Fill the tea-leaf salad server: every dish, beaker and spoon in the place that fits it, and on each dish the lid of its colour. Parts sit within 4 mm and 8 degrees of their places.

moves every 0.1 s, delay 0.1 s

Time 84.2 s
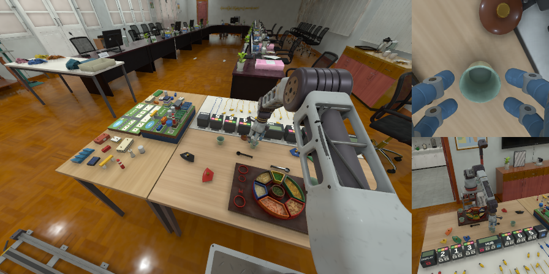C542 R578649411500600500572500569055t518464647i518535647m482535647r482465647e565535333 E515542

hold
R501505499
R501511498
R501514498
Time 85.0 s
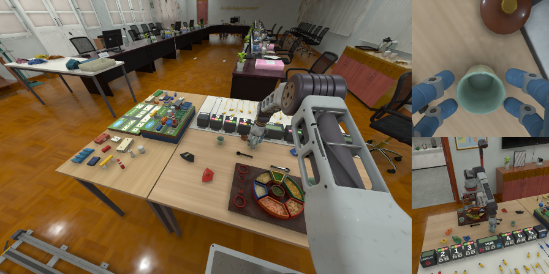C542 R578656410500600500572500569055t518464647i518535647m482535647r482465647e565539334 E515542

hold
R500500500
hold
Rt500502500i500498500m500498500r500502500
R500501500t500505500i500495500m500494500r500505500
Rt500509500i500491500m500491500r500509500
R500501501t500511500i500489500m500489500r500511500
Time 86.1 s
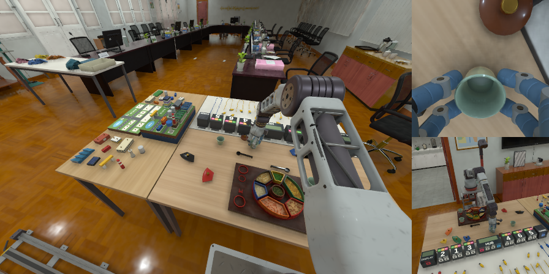C542 R578656410500600500572500569035t518474646i518525646m482525646r482474646e565540334 E515542

R499498499m500490497
R496493493
R492486486500499500500
R485478473500498500500
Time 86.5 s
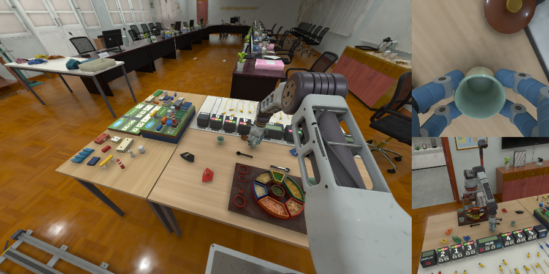C542 R577654408500600500572500570032t518475646i518524646m482523646r482476646e565538334 E515542

R479473461500496500500
R473478451500495500500
R471489447500495500500t500508497i500489497m500489496r500510497
R470496444499496500500
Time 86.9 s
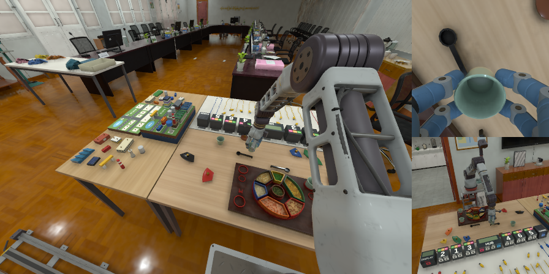C542 R566645388500600501567499574032t518476646i518524646m482523646r482476646e558514323 E515542

R470498445499496501500m500489497
R472500449499495501500i500490497
R476502455499496500500
R482505467499497500500
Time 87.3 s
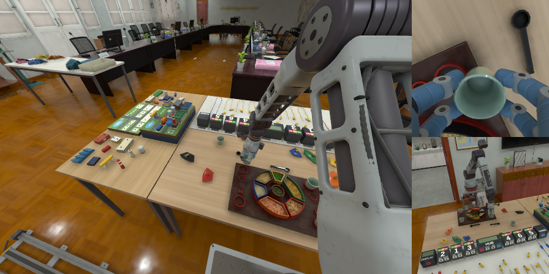C542 R555645368500600500563500578032t519476646i518524646m482523646r482476646e553505316 E515542

R489507480
R495506491
hold
hold
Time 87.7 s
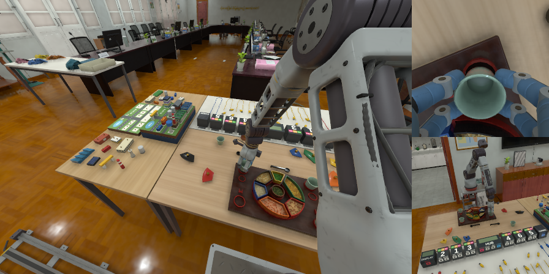C542 R551648360500600500561500579032t519476646i518524646m482523646r482476646e550503314 E515542

hold
R499501501
R499503501
R499505500
R500507500
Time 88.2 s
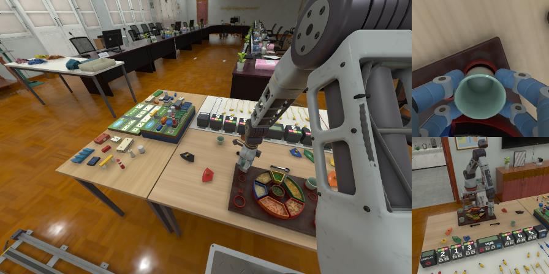C542 R550649361500600500561500579032t519476646i518524646m482523646r482476646e550504315 E515542

R500507500
R500507500
hold
hold
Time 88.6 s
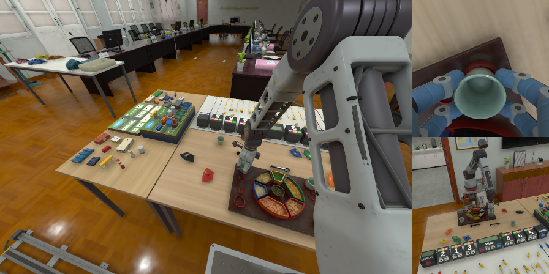C542 R550651361500600499561500579032t519476646i518524646m482523646r482476646e550505317 E515542

hold
R500501500t500504499i500495499m500494499r500505499
Rt500501500i500499500m500499500r500501500
Rt500499500i500501500m500501500r500499500
Rt500499500
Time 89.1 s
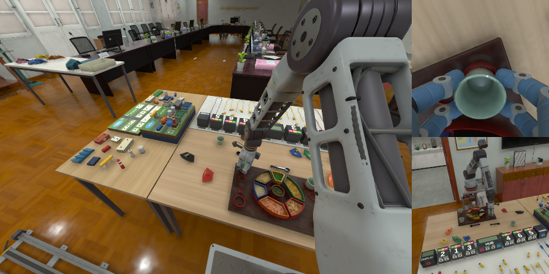C542 R550652361500600500561500579033t519475646i518524646m482524646r482476646e550506317 E515542

Rt500499500i500501500m500501500r500499500
Rt500499500i500501500m500501500r500499500
R500495500t500495500i500505500m500505500r500495500
R500489500t500491500i500511500m500511500r500489500
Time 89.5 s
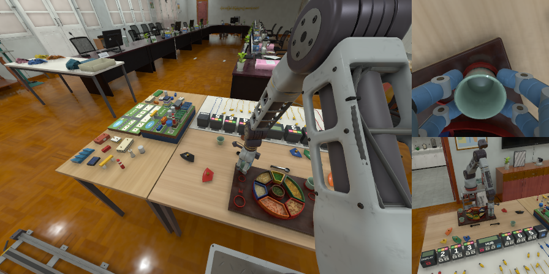C542 R550651361500600500561500579036t519474646i518526646m482526646r482474646e550506317 E515542

R500482500m500509500
R500478501i500506500r500494500
R502483506500498500500
R504492514500496500500t500499501r500500501
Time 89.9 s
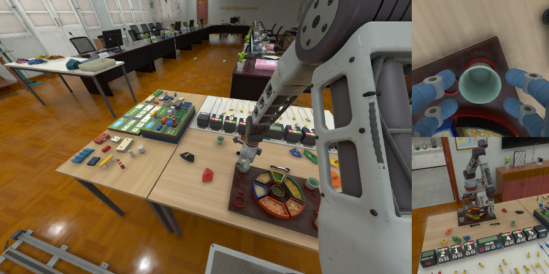C542 R550644361500600500561500579054t519465646i518536646m482535646r482465646e550501313 E515542

R508498527500493500500
R511500538500490500500
R514502547500488500500
R515503549500487500500
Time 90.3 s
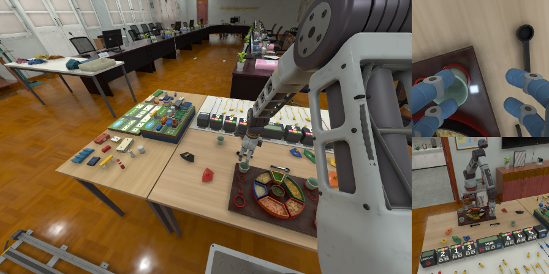C542 R554643374500600500551500586055t519464647i518536646m482535646r482465647e551504316 E515542

R513509541500489500500
R509515529501492500500
R505516517501496500500
R502512507
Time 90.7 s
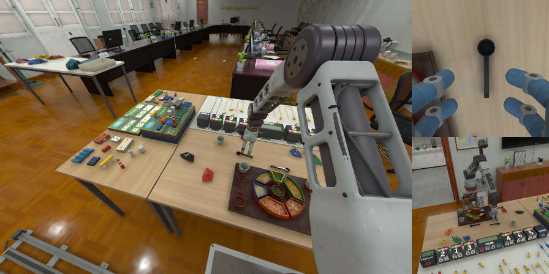C542 R559648390500600500537501593055t519465647i518536646m482535646r482465647e555517325 E515542

R500506502
hold
hold
hold
R501506500t500504500i500497501m500497501r500504500
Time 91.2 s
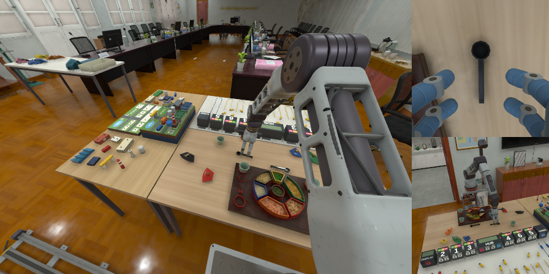C542 R559649391500600500538500593055t519465647i518536646m482535646r482465647e555519326 E515542

R501513501500501500500t500507500i500493501m500493501r500507500
R500518501t500510500i500490500m500490500r500510500
R499519500t500511500i500489500m500489500r500511500
R500517501t500506500i500489500m500494500r500511500
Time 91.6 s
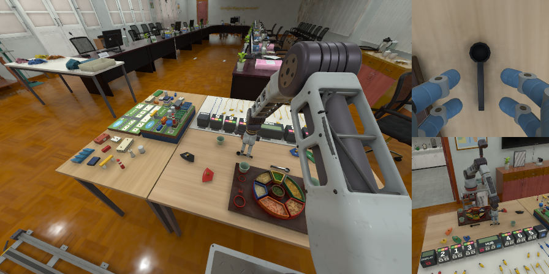C542 R559655391500600500538500592040t519473647i518529647m482528647r482472647e555522328 E515542

R500514500t500506500i500495500m500494500r500506500
R500510500t500502500m500498500r500501500
R500506500t500506498i500495498m500493498r500505498
Rt500502500i500498500m500498500r500501500
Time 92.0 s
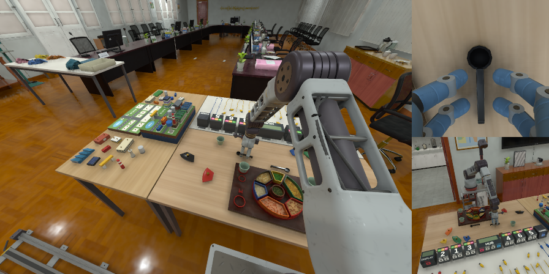C542 R559660391500600500538500592026t519479647i518522647m482522647r482479647e555526330 E515542

Rt500502499i500497499m500497499r500503499
Rt500504499i500494498m500494498r500507498
Rt500499500i500500501m500500501r500500501
Rt500500501i500501501m500500501r500499501
R500501500t500502501i500499501m500499501r500501501
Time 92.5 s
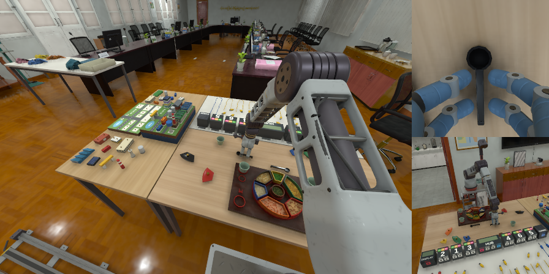C542 R560661391500600500538500592016t519484645i518516645m482516645r482485645e555527330 E515542

Ri500496500m500495500r500504500
R500501500t500505500r500505500
Rt500505500i500496500m500495500r500505500
Rt500505500i500496500m500495500r500505500
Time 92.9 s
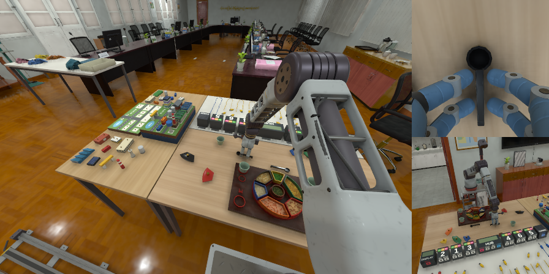C542 R560661391500600500538500592013t519486646i518515646m482514647r482486646e555527330 E515542

Rt500505500i500496500m500495500r500505500
Rt500505500i500495500m500499500r500501500
R501499499500501500500t500502499i500496499m500496498r500504498
R503494497500502500500t500505497i500491496m500490496r500509496
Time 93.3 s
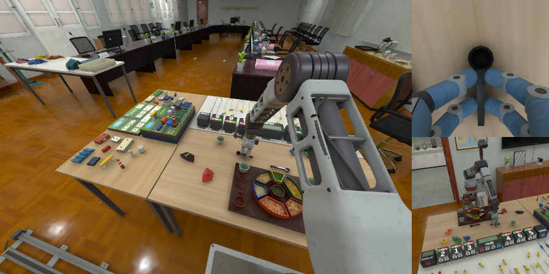C542 R560661391500600500538500592006t519490647i518512647m482512647r482489647e555527330 E515542

R506487493500504500500t500508495i500486493m500485493r500514493
R514475483500510500500i500487494m500486494r500513494
R523466472500515500500i500489495m500487494
R531467461500521500500
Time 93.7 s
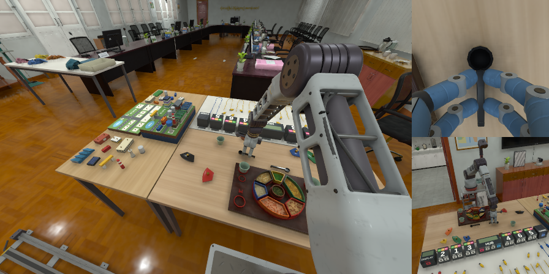C542 R564653386500600500548500588004t519490646i518511646m482510646r482490646e559516324 E515542

R537475455499525500500
R539485452499526500500
R539494452500526500500
R539499452500527500500
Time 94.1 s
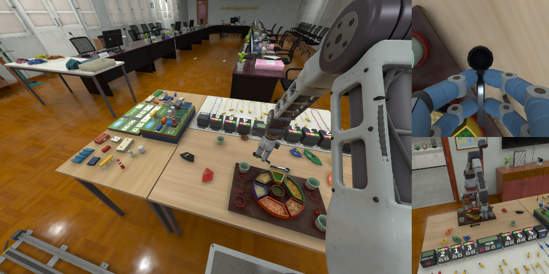C542 R578644369500600500573500568004t519491646i518511646m482510646r482490646e566505315 E515542

R539500452499527500500
R539500452499526499500
R539500451499526499500
R539500452499526500500
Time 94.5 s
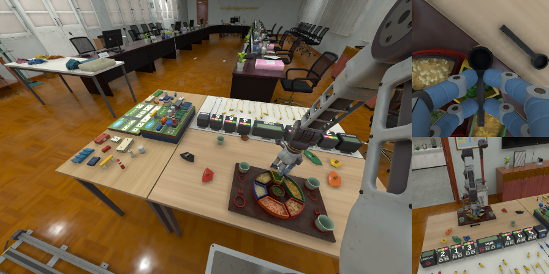C542 R595644348500600500594500534004t519491646i518511646m482510646r482490646e577499305 E515542

R539500452500527500500
R539502453500526499500
R537505455499524499500
R530513463499520500500
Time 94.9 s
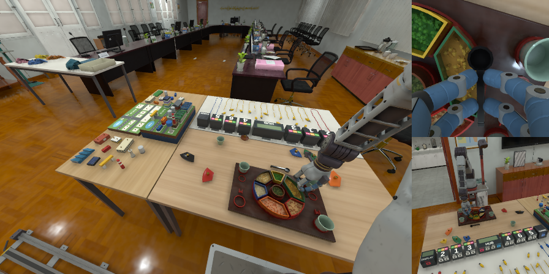C542 R612644327500600501600500495004t519491646i518511646m482510646r482490646e590496295 E515542

R522520472500515500500
R513520484500509500500
R506513493499504499500
R501506499
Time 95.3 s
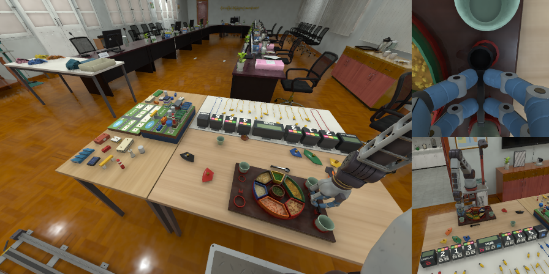C542 R622651314499600501596501472004t519491646i518511646m482510646r482490646e601500291 E515542

R500502500
hold
hold
R501500500500499500500
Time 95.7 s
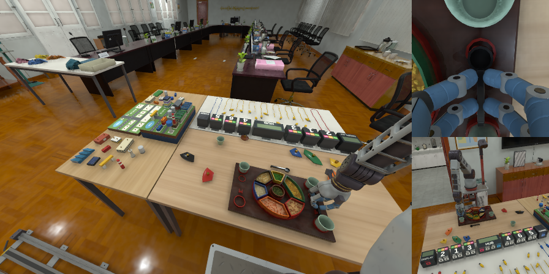C542 R622653314500600500596500471004t519491646i518511646m482510646r482490646e602501292 E515542

R502500500
R502501500500499500500
R501502501
R500504501
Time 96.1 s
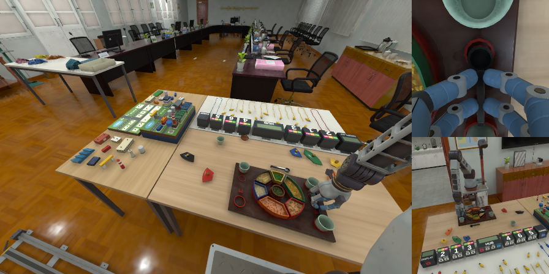C542 R623653314500600500596500472004t519491646i518511646m482510646r482490646e602501292 E515542

R500506500
R500506500
R500504500
R500502500
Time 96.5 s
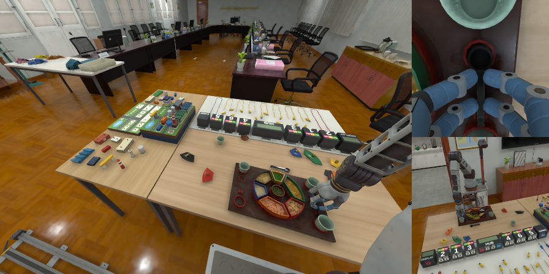C542 R623656314500600500596500472004t519491646i518511646m482510646r482490646e603503293 E515542

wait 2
R500501500t500506497i500491496m500491496r500510496
Rt500502499i500497499m500497499r500503499
R500501500t500499500i500501500m500501500r500499500
hold
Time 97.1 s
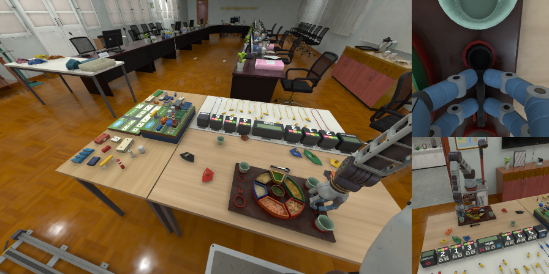C542 R623656314500600500596499472005t519490646i518511646m482511646r482489646e603503294 E515542

Rt500499500i500501500m500501500r500499500
R500500500i500501500r500499500
R500494500t500497500i500503500m500503500r500497500
R500487500500499500500t500493500i500507500m500507500r500492500
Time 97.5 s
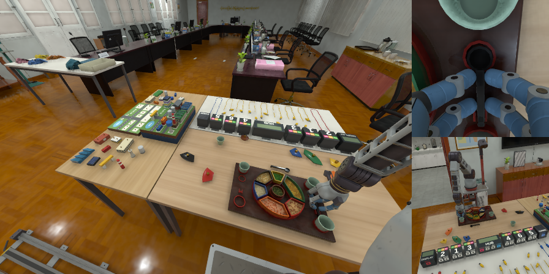C542 R623655314500600500596500472009t519488646i518513646m482513647r482487646e603503293 E515542

R499476503500497500500t500490500i500510500m500510500r500490500
R498470508500494501500t500488500i500512500m500512500r500488500
R495474518500486500500t500490500i500510500m500510500r500490500
R492484529500477500500m500507500
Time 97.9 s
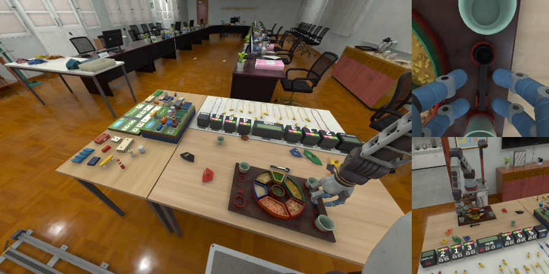C542 R622645316500600500598500479031t519477646i518523646m482523647r482477646e599497290 E515542

R487492540500468500500
R486497548500461501500
R484500552500458501500
R484501553500458500500
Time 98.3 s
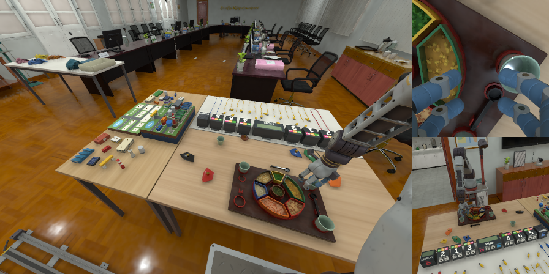C542 R616642337500600499593500537039t519472646i518528646m482528647r482472646e590498298 E515542

R484501553501458500500
R485503552501459501500
R486509547501462501500
R487516542500466500500
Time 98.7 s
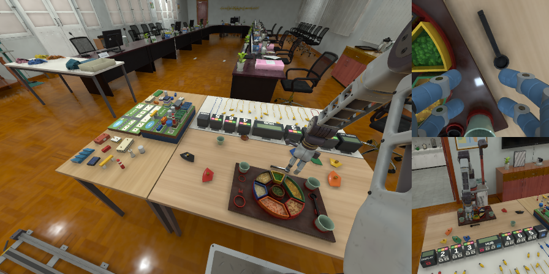C542 R609644359500600500555500583039t519472646i518528646m482528647r482472646e585506309 E515542

R491516530500476500500
R494513519501485500500
R498507508501493500500
hold
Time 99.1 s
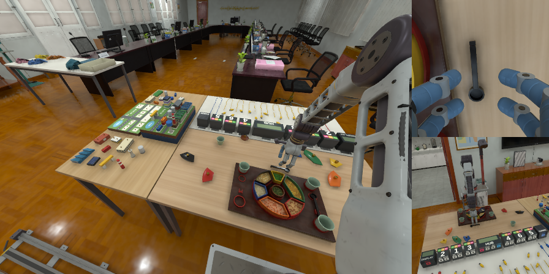C542 R606649369500600500532500595039t519472646i518528646m482528647r482472646e583512315 E515542

hold
hold
R500509500500500500500
R500519501500499500500
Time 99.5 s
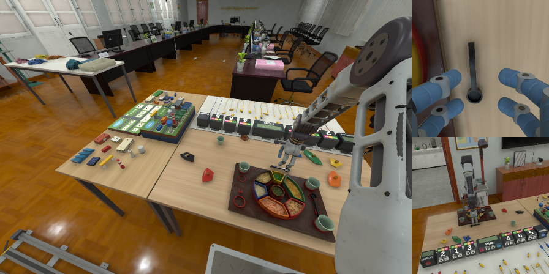C542 R606651369500600500532500595039t519472646i518528646m482528647r482472646e583514316 E515542

R500524501
R500522500
R500516500
R501510500
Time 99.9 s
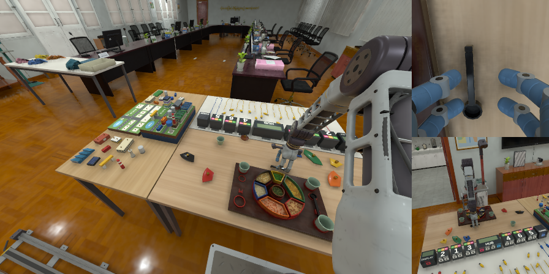C542 R606660369500600500531500595039t519472646i518528646m482528647r482472646e585520319 E515542

hold
R500502500
hold
hold
R499500501t500501500i500499500m500498500r500502500
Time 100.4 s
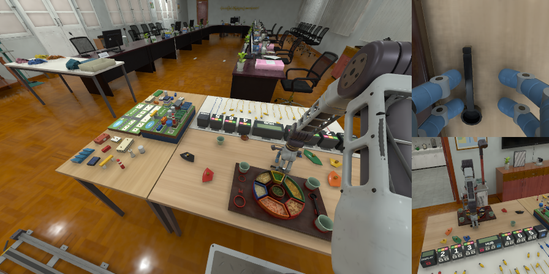C542 R606661369500600500531500595039t519472646i518528646m482528647r482472646e585521320 E515542

Rt500504500i500496500m500495500r500505500
hold
Rt500504500i500496500m500495500r500505500
Rt500504500i500496500m500495500r500505500
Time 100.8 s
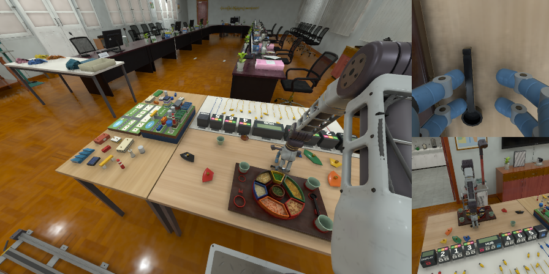C542 R606661369500600500531500595033t519476646i518525646m482524647r482476646e585521320 E515542

Rt500504500i500496500m500495500r500505500
Rt500504500i500496500m500495500r500505500
Rt500504500i500496500m500495500r500505500
Rt500504500i500496500m500495500r500505500
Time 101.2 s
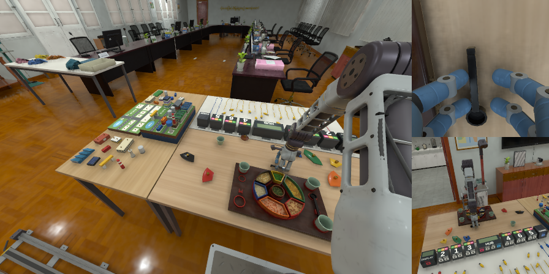C542 R606661369500600500531500595024t519481646i518520646m482518647r482482647e585521320 E515542

Rt500504500i500496500m500495500r500505500
Rt500504500i500496500m500495500r500505500
Rt500504500i500496500m500495500r500505500
Rt500504500i500496500m500495500r500505500
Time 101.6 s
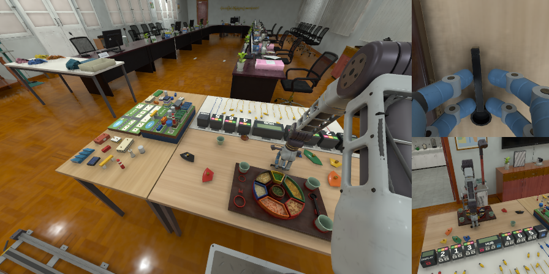C542 R606661369500600500531500595014t519485646i518516646m482513647r482487647e585521320 E515542

R499500500t500504500i500496500m500495500r500505500
R496494498500497500500t500504500i500496500m500499499r500500499
R491486495500493500500t500505500i500496500m500500499r500500499
R480474490500485500500t500501500i500499500m500496499r500504499
